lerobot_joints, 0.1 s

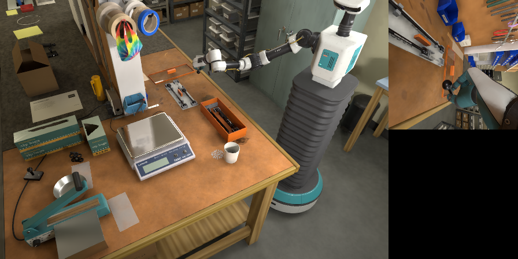R joints 27 45 73 -9 -90 19, 394 -688 138, -48 -39 -79, 63 -78 0, 0, tips 15 37 125, 16 57 126, 6 44 67, -10 41 59, -21 41 53. Torso joints 452. Base. Camera 1560 441 1120, -51 -51 -69, -71 70 0
{"j1.pos": 27.5, "j2.pos": 45.2, "j3.pos": 73.2, "j4.pos": -9.0, "j5.pos": -90.4, "j6.pos": 18.6, "grip.pos": 0, "thumb_x.pos": 15.2, "thumb_y.pos": 36.7, "thumb_z.pos": 124.8, "index_x.pos": 16.1, "index_y.pos": 57.0, "index_z.pos": 126.1, "middle_x.pos": 6.3, "middle_y.pos": 44.0, "middle_z.pos": 66.9, "ring_x.pos": -10.2, "ring_y.pos": 41.0, "ring_z.pos": 59.5, "little_x.pos": -21.5, "little_y.pos": 40.8, "little_z.pos": 53.5, "t1.pos": 451.5, "forward.pos": 0.0, "left.pos": 0.0, "turn_left.pos": 0.0}

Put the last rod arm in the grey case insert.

{"j1.pos": 27.5, "j2.pos": 45.2, "j3.pos": 73.1, "j4.pos": -9.0, "j5.pos": -90.3, "j6.pos": 18.6, "grip.pos": 0, "thumb_x.pos": 15.9, "thumb_y.pos": 43.5, "thumb_z.pos": 122.5, "index_x.pos": 17.0, "index_y.pos": 50.2, "index_z.pos": 123.6, "middle_x.pos": 6.2, "middle_y.pos": 43.9, "middle_z.pos": 66.9, "ring_x.pos": -10.5, "ring_y.pos": 41.3, "ring_z.pos": 59.4, "little_x.pos": -20.8, "little_y.pos": 40.4, "little_z.pos": 53.6, "t1.pos": 451.6, "forward.pos": -19.5, "left.pos": -30.0, "turn_left.pos": 2.2}
